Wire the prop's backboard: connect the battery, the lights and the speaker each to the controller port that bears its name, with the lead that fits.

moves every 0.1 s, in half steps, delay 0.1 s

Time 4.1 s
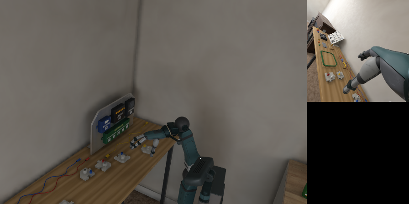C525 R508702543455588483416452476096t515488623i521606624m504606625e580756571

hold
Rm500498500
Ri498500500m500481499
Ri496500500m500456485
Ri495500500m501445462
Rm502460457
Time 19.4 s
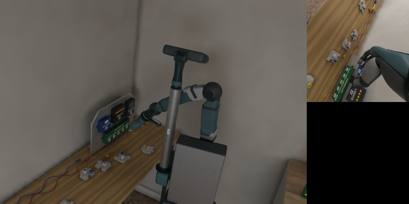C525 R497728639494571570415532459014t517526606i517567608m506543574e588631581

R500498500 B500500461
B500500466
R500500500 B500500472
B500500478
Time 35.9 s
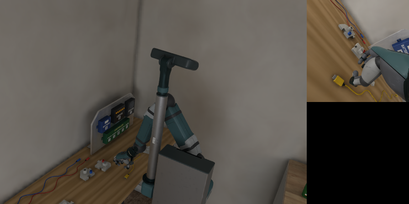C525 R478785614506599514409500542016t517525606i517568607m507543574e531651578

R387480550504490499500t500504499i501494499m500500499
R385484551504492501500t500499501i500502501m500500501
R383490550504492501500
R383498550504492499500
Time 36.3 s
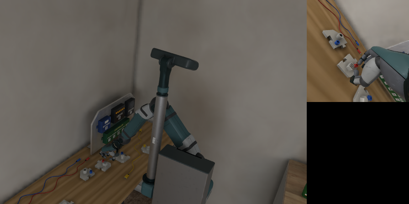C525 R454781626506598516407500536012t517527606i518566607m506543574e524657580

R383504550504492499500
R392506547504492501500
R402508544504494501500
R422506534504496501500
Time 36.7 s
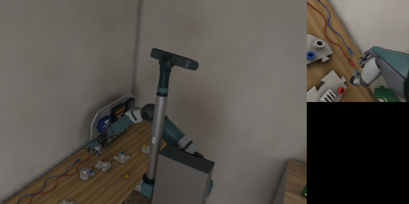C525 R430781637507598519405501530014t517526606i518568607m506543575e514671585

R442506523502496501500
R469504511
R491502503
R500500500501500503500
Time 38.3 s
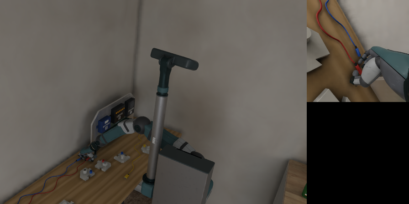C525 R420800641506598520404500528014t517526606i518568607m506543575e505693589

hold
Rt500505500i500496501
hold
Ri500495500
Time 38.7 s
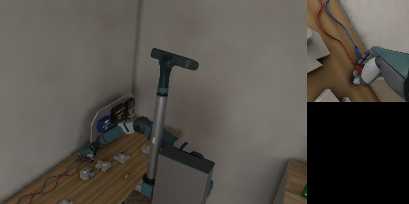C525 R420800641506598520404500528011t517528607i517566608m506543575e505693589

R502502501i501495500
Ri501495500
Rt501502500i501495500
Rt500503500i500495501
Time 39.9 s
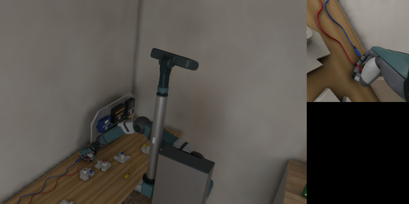C525 R420799641506598520404500528000t518536605i519556607m506543570e505693589

R502440501t502509496i502489494m500500497
R502446501t502509496m500500497
R500466500
Rm500500497
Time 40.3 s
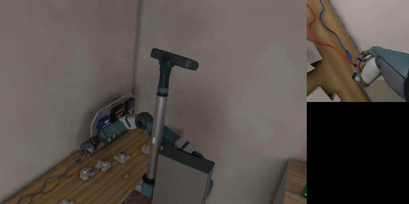C525 R421788641506598520404500528000t517536605i522556607m506543566e507686588

hold
hold
R504476499i499489493m500501499
R506452500499500497500
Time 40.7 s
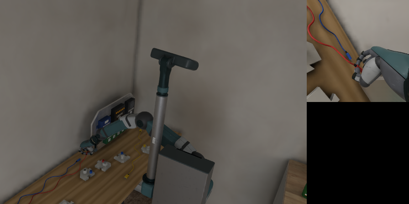C525 R421787641506598520404500528000t517536605i522556607m507543564e508685587

R509426499497500495500
R511410499497500495500
R513394500497500495500t503511495i503488493m500501500
R515388499497500495500
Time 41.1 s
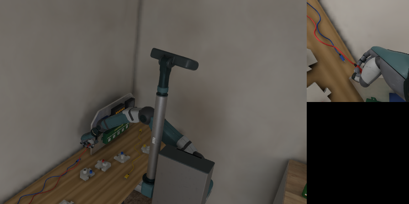C525 R423771641508598519404503528000t518535606i519556607m506544563e511676586

R518386502498500493500t502510495i502489493
R523388507496500492500t502513494i503487492
R529388514496502492500t502511494i502488492
R536392520497504491500t502514493i499486490
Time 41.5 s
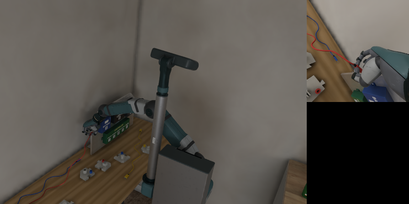C525 R427746641513598517404508528000t518535606i521556607m506545563e518664582

R543400531495504490500t503517491i503484489
R549406537495506488500t502519489i504482487
R550418539495506490500t503521487i505480485
R549428537497506491500t503523485i505478483
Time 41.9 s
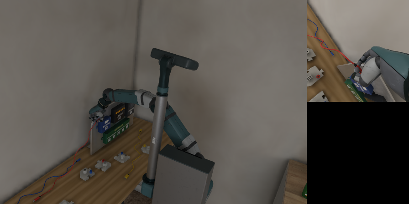C525 R437725647520597514406515531000t518536605i519556607m506545563e524658582

R539446529496504492500t503521487i505479484m500500499
R527460521497504495500t502517490i504482487m500500498
R515480513499502497500t502514493i503486490
R506492506t501509496i502489493
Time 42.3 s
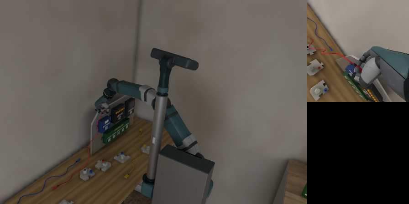C525 R444715653525596511408520534000t519536605i519556607m506545562e527657585

hold
Rm500500501
hold
B503500500
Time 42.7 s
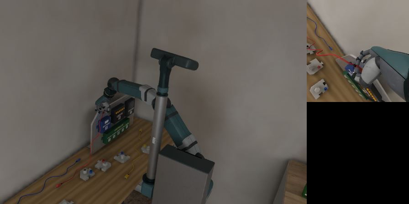C525 R444714653525596511408520534000t517535606i523555608m506545562e527657585

B512500500
B526500500
B540500500
Rt504510496i498489492 B551500500
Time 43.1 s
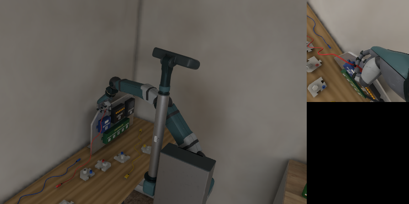C525 R447714659525596511408520534000t517535606i523555608m506545562e530657589

B558500500
R501500498 B561500501
Ri503490493 B559500501
B554500500
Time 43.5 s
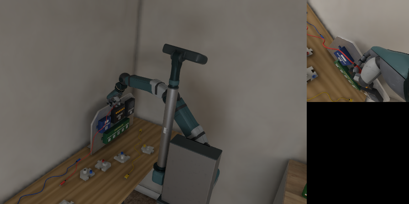C525 R460715681525596511408520534001t520535606i519556607m506545562e541657610

Rt500511495i500489493 B544500500
Ri496489492 B532500500
B517500500
hold
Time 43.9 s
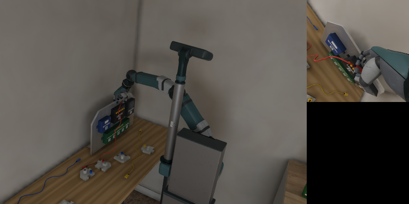C525 R468715697525596511408520534001t518535606i520556607m506545562e550657627

Rt503511495i503490494
hold
Ri501489493
Ri495489491
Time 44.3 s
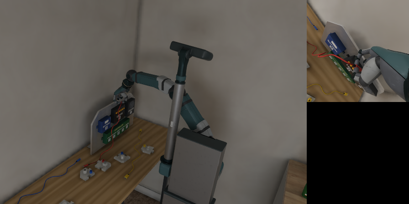C525 R468714696525596511408520534000t519535606i527554607m506545562e551657628

hold
Ri502490494
hold
hold
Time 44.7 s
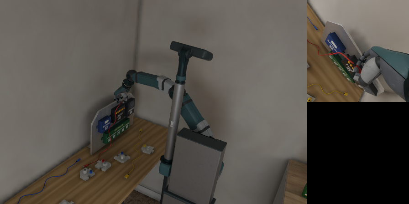C525 R468714696525596511408520534001t521535606i520556607m506545562e551657628

Ri501489493
hold
hold
Rt501510495i499488492
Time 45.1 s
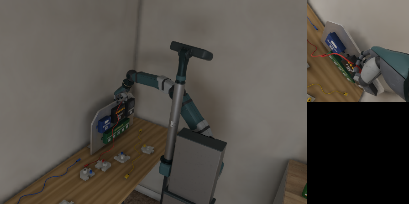C525 R468714696525596511408520534001t520535606i523556608m506545562e551657628

hold
hold
R512516502502490494500i502490493
R527536502506478489500
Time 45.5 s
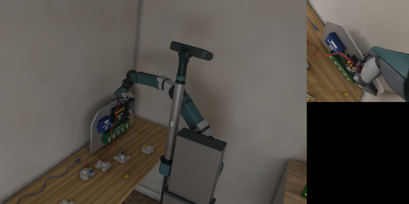C525 R468715696526596511408521533001t521535606i519556607m506545562e551657628

R539554504509468484500
R549564505509460480500
R554574507509454478500
R554582509509452478500
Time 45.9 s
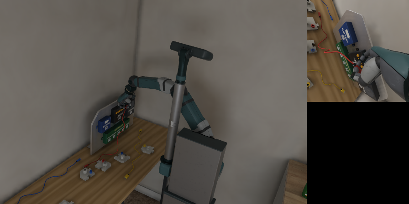C525 R477727698533591525406532511001t521535606i520556607m506545562e553656628

R549586512507450477500
R543590516507450477500t500510495i501489493
R535594522507450479500
R527596526504450480500
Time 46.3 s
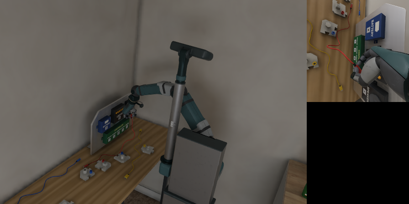C525 R487746702535583543414547479001t520535606i519556607m506545562e553657631

R520600530504450480500
R513604531504450482500t500512494i502488492
R508604534503450484500t500515492i503486490
R506600533501452484500t501517490i503484488
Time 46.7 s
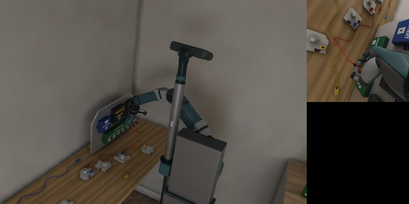C525 R490767709528577557435559452001t520535606i520556607m506545562e549667638

R491586535500460487500t502519489i503482486
R476568536501470492500t502521486i504480484
R467542531501482496500t502524484i506479482
R465520522t501523485
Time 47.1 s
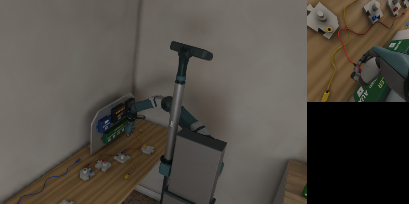C525 R487784716518575563455564437000t521536606i519556607m506545562e543684646

R470508515
R477504512
R487502506t501519488i505481485
Rt500515491i504484488m500501499
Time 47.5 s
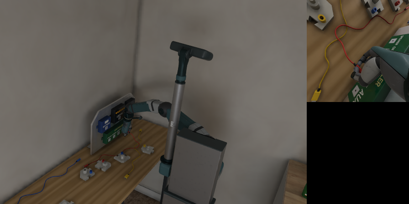C525 R481786720517575564455564437000t521536606i519556607m506545562e540695648

R498498499500500500500t499511494i503487491m500501498
Rt498509496i502489493m500500499
Rm500499501
hold
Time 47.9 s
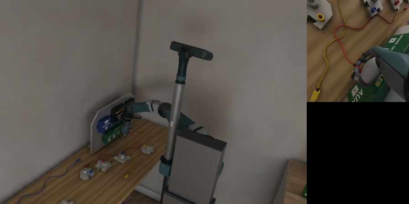C525 R481786720518575563456564437001t519535606i522556607m506546561e540696648

hold
hold
Rt504510496i497489492
hold
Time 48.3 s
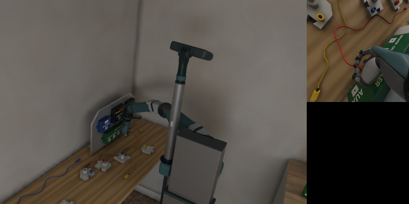C525 R481786720518575563456564437000t517535606i524555607m506545562e540696648

hold
hold
hold
hold
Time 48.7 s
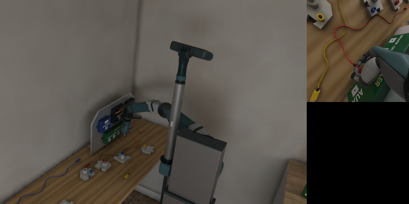C525 R481786720518575563455564437001t520535607i519556607m506545562e540696648

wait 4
Rt500510494i503489492
hold
R500500500500498500500
R495506503501480496500
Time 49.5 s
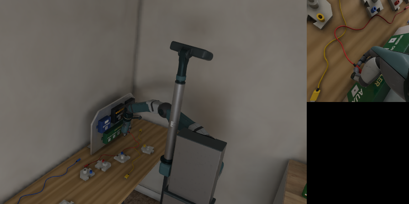C525 R481786720518575563455564437001t520535606i519556607m506545562e540696648

R489512507501464492500
R487510508500472494500
R487502508
R490498505
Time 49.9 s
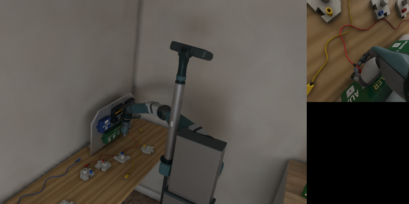C525 R478788721509575566470565430001t520534606i519556607m506545562e539702648

R495500503500500500500
R497498501t499510496
R499496502
R497498501
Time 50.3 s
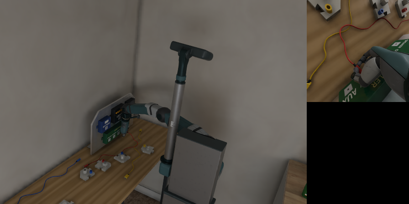C525 R477788722509575566470565430001t520534606i519556607m506545562e538705648

R497502501t500513494i503487491
R497504501t500516492i504485489
Rt500518490i504483487
Rt501520488i505481485
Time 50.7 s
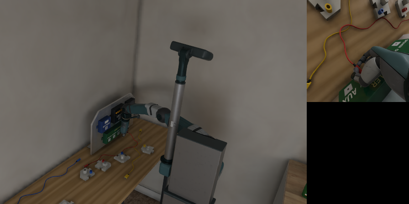C525 R477788722509575566470565430001t520535606i519556607m506545562e538706649

R497498501t501522486i505479483
R496496501t501523485i505478482
hold
hold
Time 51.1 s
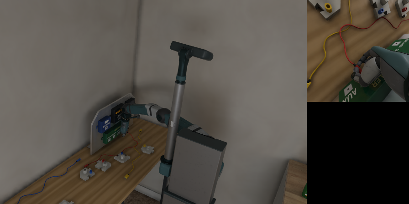C525 R477788722509575566470565430000t520535606i519556607m506545562e538707649

hold
R493492502503498503500
R489486503505496504500
R487484502506494506500
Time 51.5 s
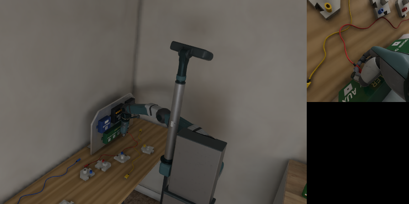C525 R477788722508574566470565430000t521536606i519556607m506545562e538706648

R484484503508494507500
R483486507506496506500
R482488509504498506500t499523483i505478483
R482490509
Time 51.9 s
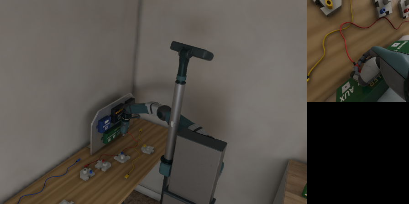C525 R475787722503572570471567432000t523536606i519556608m506545562e538701648

R482490509503500503500
hold
hold
hold
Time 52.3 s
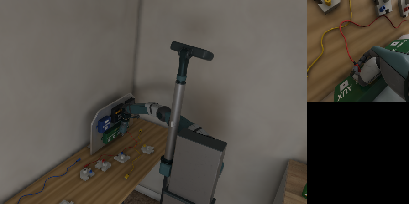C525 R474786723502571570470568432000t524537606i519557608m506545562e538703648

R497496503
R505498497
R507498498
R505498497t499518489i504482487
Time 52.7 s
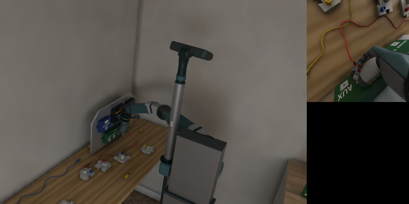C525 R474786723502571571470568433000t523537606i518557609m506545562e538700647

Rt500506496i501493496
R503498497500500500500t501499500i500501500
Rt501497500i500503500
R502500501t501495500i499505500
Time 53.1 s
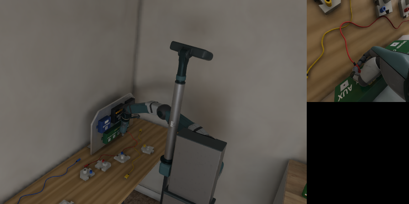C525 R474786722502571571470568433001t523535607i518558609m506545562e539699647

Rt498491501i499509499m500499505
R500500500t496493501i499507499m500498507
Rt496498500i500503499m500498508
R501496496t497499499i500502499m500500506
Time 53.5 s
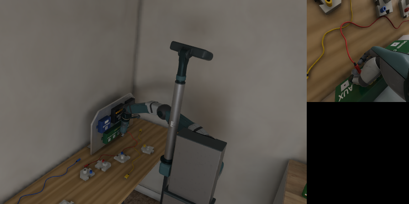C525 R475786723502571571470568433013t520527607i517566608m506543568e539699647

R508484482500498500500t498499499i500501500m500501505
R515472465t498499500
R536472453
R553480452
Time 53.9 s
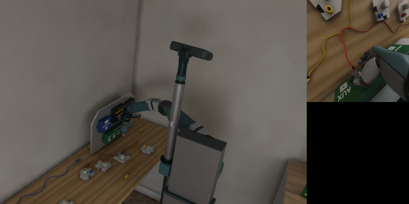C525 R477783718501571571471568433014t518527606i517567608m506544574e540691646

R557486460
R546492469500502500500
R527496481
hold
